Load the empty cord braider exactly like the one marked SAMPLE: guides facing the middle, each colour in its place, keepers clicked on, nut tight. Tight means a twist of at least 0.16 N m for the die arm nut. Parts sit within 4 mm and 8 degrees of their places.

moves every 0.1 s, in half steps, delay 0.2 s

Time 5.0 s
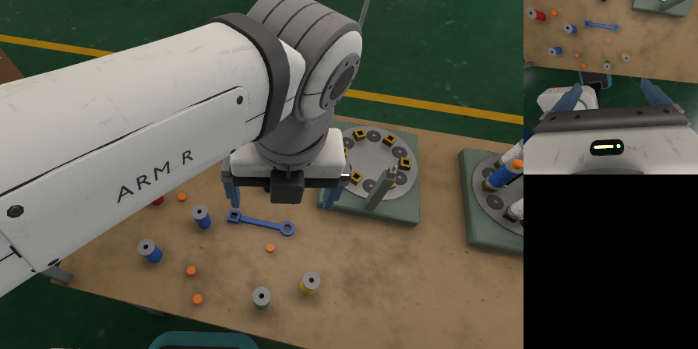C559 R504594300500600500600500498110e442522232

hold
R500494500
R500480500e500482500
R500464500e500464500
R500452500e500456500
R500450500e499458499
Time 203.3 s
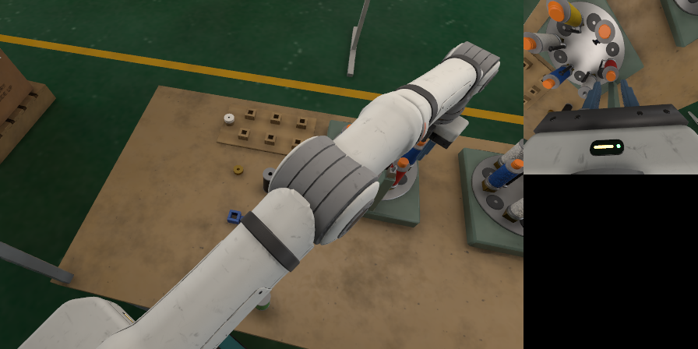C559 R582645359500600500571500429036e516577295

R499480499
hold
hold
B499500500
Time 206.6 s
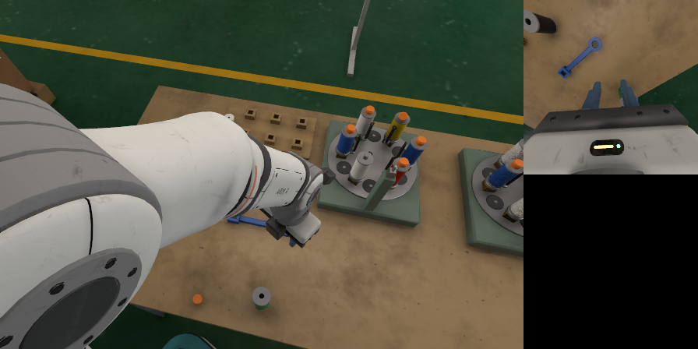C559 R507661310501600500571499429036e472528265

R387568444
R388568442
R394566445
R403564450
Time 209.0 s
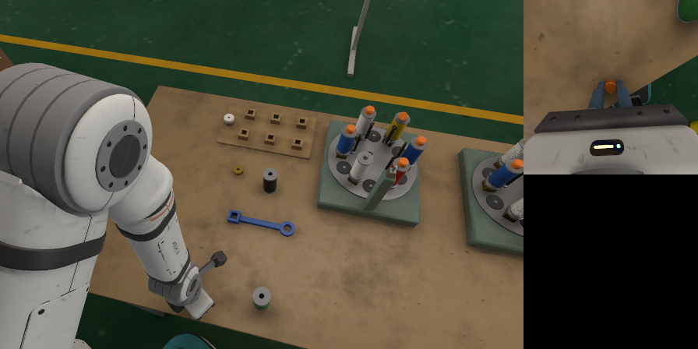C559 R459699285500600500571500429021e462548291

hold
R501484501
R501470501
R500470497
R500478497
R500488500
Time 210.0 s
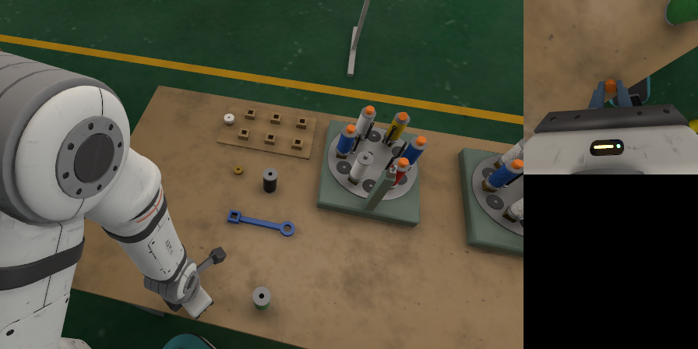C559 R459693285500600500571500429021e460541287

B514500500
B524500500
B533500500
B539500500
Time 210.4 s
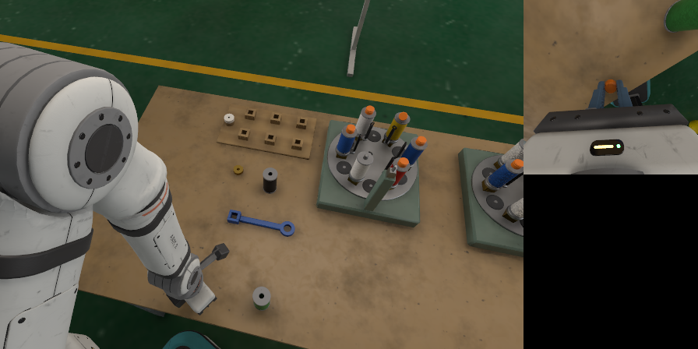C559 R461693287500600500571500429021e462541289

B541500500
B542500500
B540500500
B534500501
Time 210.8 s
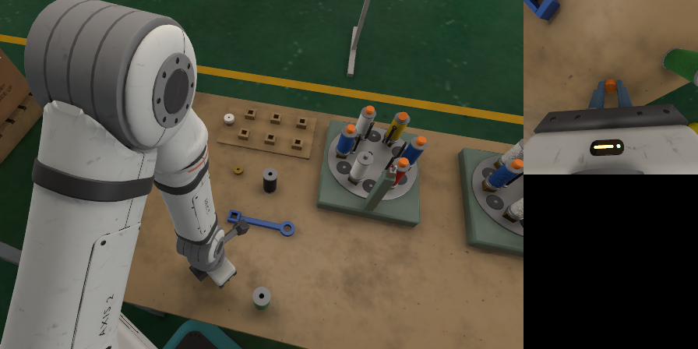C559 R472693302500600500571500429021e471541301

B527500501
B517500501
hold
hold
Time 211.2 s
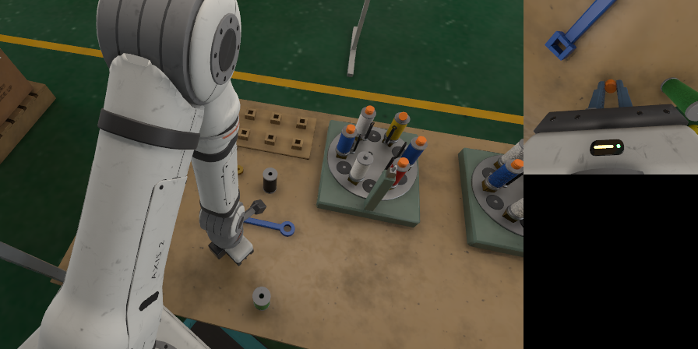C559 R480693313500600499571500429021e480541313

hold
hold
hold
hold
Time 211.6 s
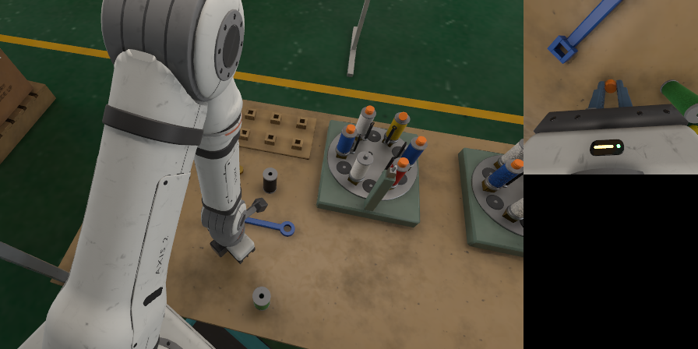C559 R480693313500600500571500429021e481541315

hold
hold
R512486508 B500500500
R529468517
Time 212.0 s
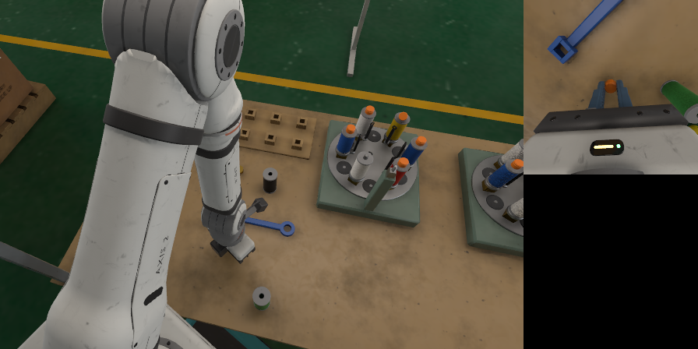C559 R480693313500600500571500429021e481541315

R556450532500498500500
R580438549500496500500
R598430560500496500500
R606430563500496500500
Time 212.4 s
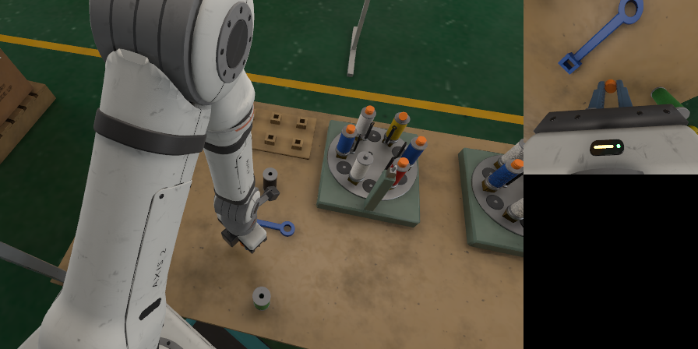C559 R486687317500600500571500430021e483536308

R607430565
R607432565499496499500
R606432566499496499500
R606432566500496500500
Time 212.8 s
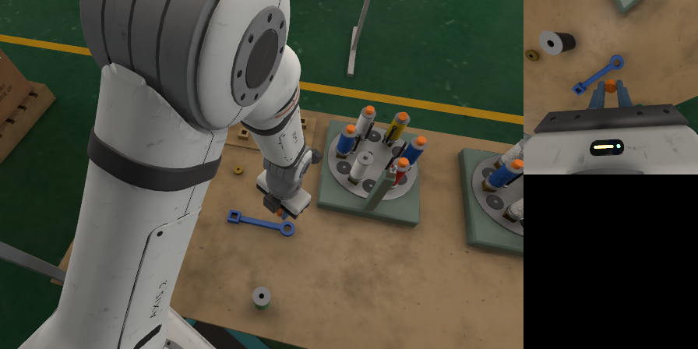C559 R511670332499600500573501432021e489529297

R609432566500496500500
R607434565501496499500
R606448566501496499500
R604468565
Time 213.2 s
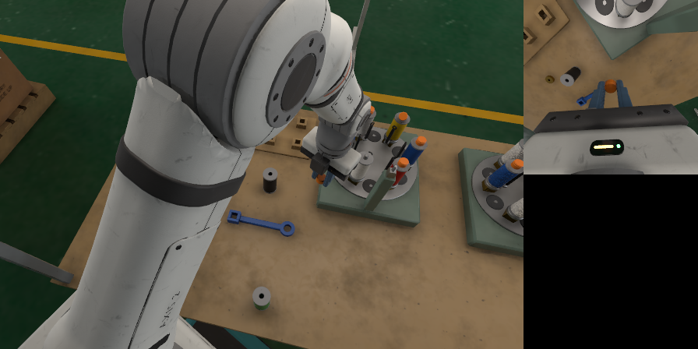C559 R531657345499600499575500434021e494530295

R596502558500496500500
R580528549
R551534532
R526526517
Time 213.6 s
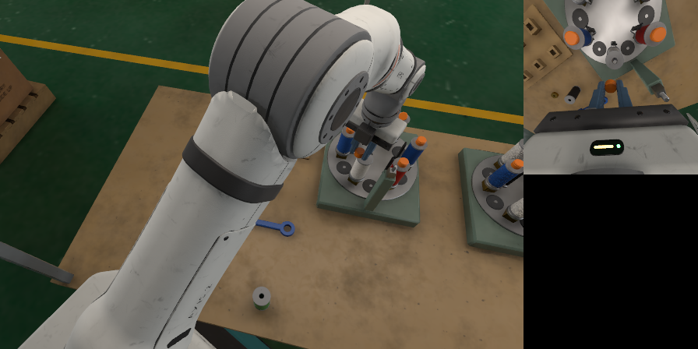C559 R556651360498600499577501437021e504540299

R510512505
R501504501
hold
hold
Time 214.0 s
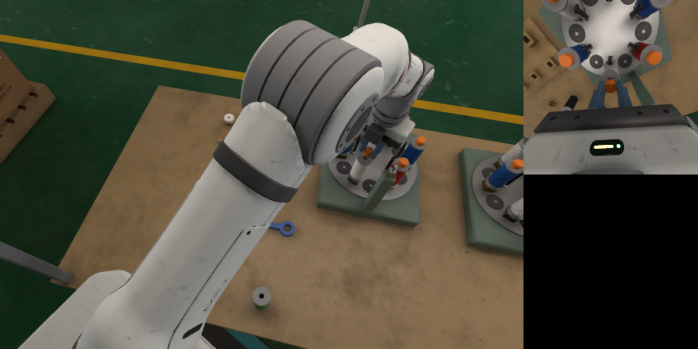C559 R561656363499600500577501437021e509548303

R500502500
R500506500
R500510500
R499514499
